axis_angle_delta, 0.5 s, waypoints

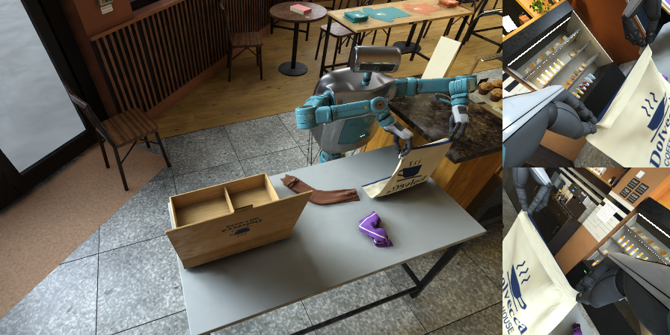R 543 -89 317, 25 12 -96, 87 41 28, 0, tips 13 37 125, 23 49 125, 5 54 126. L 543 176 318, 25 -12 -96, -87 40 -28, 0, tips 14 -39 125, 23 -48 125, 5 -50 126. Base. Camera 1227 -977 1162, -67 22 -70, 33 95 -2

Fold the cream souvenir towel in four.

right position: -2.7 0.0 8.2; rotation: 0.38 -0.92 0.00 5.4; thumb: 0.4 2.6 -1.0; index: -0.4 -1.3 -0.6; middle: -0.1 -1.0 -0.4
left position: -2.8 0.0 8.3; rotation: -0.43 -0.90 0.01 5.5; gripper: 0.0; thumb: 0.3 -2.3 -0.9; index: -0.4 1.4 -0.6; middle: 0.0 0.7 -0.4
base: 0.0 0.0 0.0
